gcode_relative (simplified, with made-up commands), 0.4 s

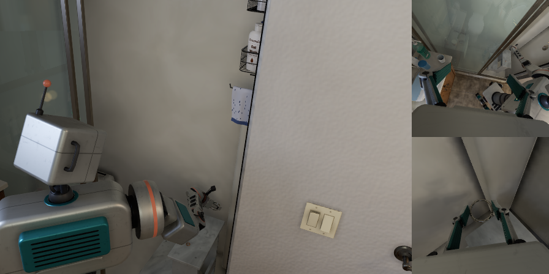R 593 -827 626, 32 -68 -66, -93 -34 -10, 63. L 433 310 1447, 44 -54 -72, -71 -70 10, 144. Camera -889 -26 1962, 80 -38 -46, -39 -92 8

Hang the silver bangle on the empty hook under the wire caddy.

T1 G91 G1 X45.3 Y-11.1 Z22.3 A-6.3 B-10.3 C11.5 S57.0
